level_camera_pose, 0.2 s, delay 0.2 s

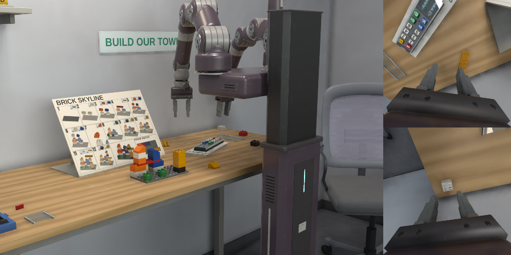R 162 393 2398, -12 98 13, -75 0 -67, 47. L -46 339 2059, 0 100 0, -100 0 -10, 46. Base. Camera 1261, 0 19 98, 100 1 0
R540598850488598513425500433047 L488585765500600500400500490046 B500500500

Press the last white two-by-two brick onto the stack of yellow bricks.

R540605850488598513426500433047 L485589766500600500400500490046
